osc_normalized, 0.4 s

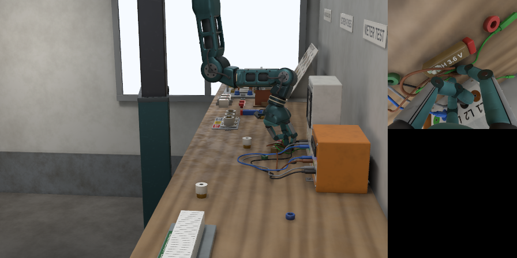R 342 -144 874, 30 3 -95, 94 15 30, 28, tips 0 29 107, 17 10 152, -15 9 150. Base. Camera -57 -1872 1398, 4 97 -25, 100 -5 -2

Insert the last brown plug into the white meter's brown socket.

[-0.003, 0.006, -0.008, 0.006, -0.058, -0.138, 0.56, 0.000, 0.000, 0.000, 0.000, 0.000, 0.000, 0.015, -0.009, 0.018, 0.000, 0.000, 0.000]
